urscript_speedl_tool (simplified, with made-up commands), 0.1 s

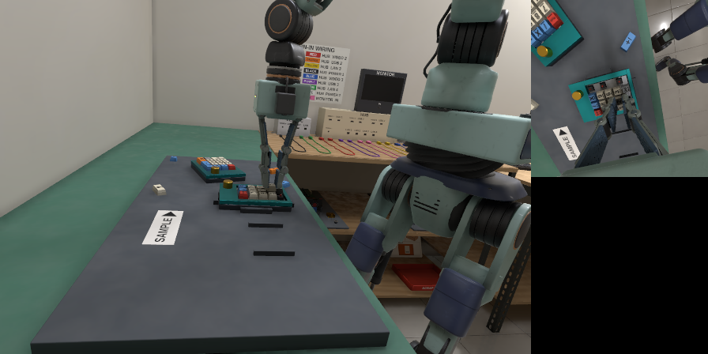R 31 175 585, 0 100 0, 99 0 14, 13. Camera 253, 3 29 96, 100 -10 0

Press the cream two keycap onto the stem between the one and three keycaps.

speedl(in_tool([0.004, -0.002, 0.027, 0.00, 0.00, 0.00]), a=5)
rq_move(212)
